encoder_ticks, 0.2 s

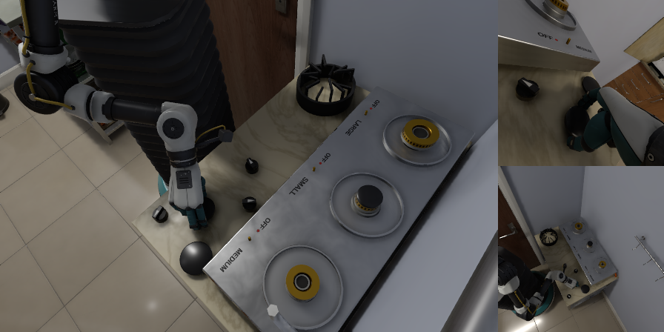R joints -26 25 106 -17 -76 91, 249 -446 15, 1 -2 -100, 26 -97 2, 65, tips 15 7 125, 24 87 125, 6 87 125, -10 40 66, -21 39 59. Torso joints 449. Base. Camera 493 -700 683, -20 50 -84, 97 22 -9
1748,2328,3257,1858,1182,3083,65,15,7,125,24,87,125,6,87,125,-10,40,66,-21,39,59,449,0,0,2048

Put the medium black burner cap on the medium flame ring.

1752,2329,3254,1859,1183,3082,66,15,6,125,24,87,125,6,87,125,-10,41,66,-21,40,59,449,0,0,2048
